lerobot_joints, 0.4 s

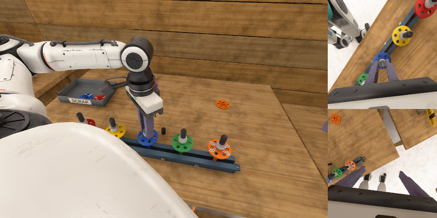R joints 117 15 -98 71 -65 98 -124, 503 -70 293, 0 0 -100, 0 -100 0, 128. L joints 70 89 -65 136 93 -94 40, 296 345 125, 0 0 -100, 13 99 0, 25. Torso joints 339. Base. Head 49 42. Camera 125 63 515, 49 56 -67, 75 -66 0
{"right_j1.pos": 117.3, "right_j2.pos": 15.4, "right_j3.pos": -98.0, "right_j4.pos": 71.2, "right_j5.pos": -65.0, "right_j6.pos": 98.0, "right_j7.pos": -124.3, "right_grip.pos": 100, "left_j1.pos": 70.0, "left_j2.pos": 88.5, "left_j3.pos": -65.2, "left_j4.pos": 135.7, "left_j5.pos": 92.9, "left_j6.pos": -93.7, "left_j7.pos": 39.8, "left_grip.pos": 20, "t1.pos": 339.3, "forward.pos": 0.0, "left.pos": 0.0, "turn_left.pos": 0.0, "pan.pos": 49.0, "tilt.pos": 42.0}

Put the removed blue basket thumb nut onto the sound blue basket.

{"right_j1.pos": 117.3, "right_j2.pos": 15.3, "right_j3.pos": -98.0, "right_j4.pos": 71.0, "right_j5.pos": -64.9, "right_j6.pos": 98.0, "right_j7.pos": -124.3, "right_grip.pos": 100, "left_j1.pos": 67.8, "left_j2.pos": 88.7, "left_j3.pos": -63.4, "left_j4.pos": 135.8, "left_j5.pos": 92.6, "left_j6.pos": -93.3, "left_j7.pos": -15.2, "left_grip.pos": 0, "t1.pos": 339.1, "forward.pos": 0.0, "left.pos": 0.0, "turn_left.pos": 0.0, "pan.pos": 48.9, "tilt.pos": 42.0}
